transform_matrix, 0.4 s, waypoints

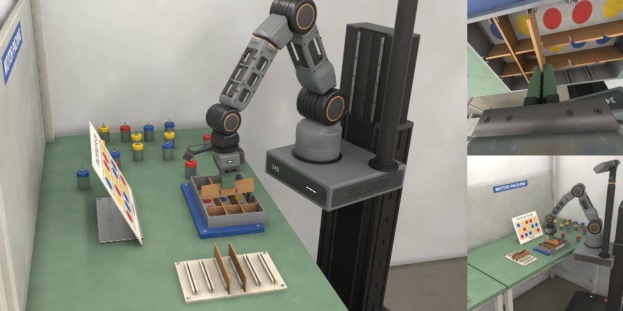R 418 44 91, -9 2 -100, -32 -95 0, 2. Base. Camera 1177 1202 770, -51 -76 -40, -84 54 3
matrix: 0.944 -0.319 -0.086 0.418 -0.318 -0.948 0.025 0.044 -0.090 0.004 -0.996 0.091; gripper: 0.002
base: 0.000 0.000 0.000

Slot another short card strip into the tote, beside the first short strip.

matrix: 0.948 -0.318 -0.033 0.419 -0.318 -0.948 0.005 0.044 -0.033 0.006 -0.999 0.081; gripper: 0.000
base: 0.000 0.000 -0.001
